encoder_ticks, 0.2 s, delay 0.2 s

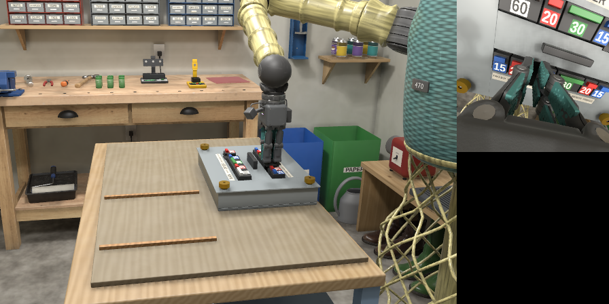R joints 108 49 57 132 -94 -67 87, 534 -160 108, 0 0 -100, -12 -99 0, 11. Torso joints 744. Base. Camera 1054 1020 528, -30 -90 -31, -95 31 2
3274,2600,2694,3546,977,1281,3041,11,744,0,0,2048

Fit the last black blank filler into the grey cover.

3268,2597,2689,3543,969,1287,3050,0,744,0,0,2048
